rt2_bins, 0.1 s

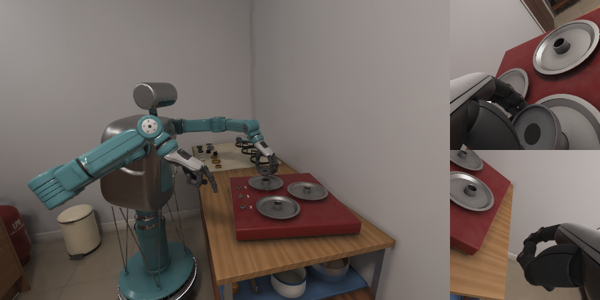R 403 -440 232, 0 0 -100, 99 -17 0, 0, tips 32 78 95, 29 110 121, 5 40 64. L 655 -54 138, -1 0 -100, -72 69 1, 70, tips 15 -4 125, 21 -88 126, 4 -88 126. Base. Camera 557 -1001 529, -9 95 -29, 100 8 -5

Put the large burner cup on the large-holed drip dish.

0 128 128 128 128 128 128 255 128 128 128 128 128 128 128 128 128 128 128 128 128 128 128 109 128 128 128 128 128 128 128 128 128 128 128 128
